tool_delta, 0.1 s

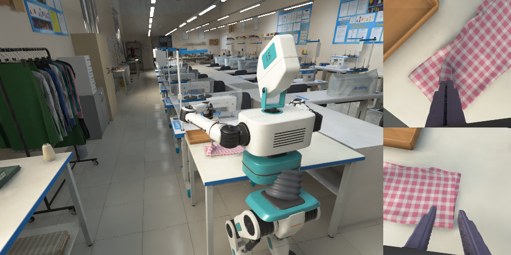R 392 658 1342, -12 83 55, 98 0 21, 43. L 123 661 1389, 15 99 -6, 90 -16 -40, 2. Base. Camera 743, -2 37 93, 100 5 0

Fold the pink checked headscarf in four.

R500500500 L502481506493504486499 B500500500
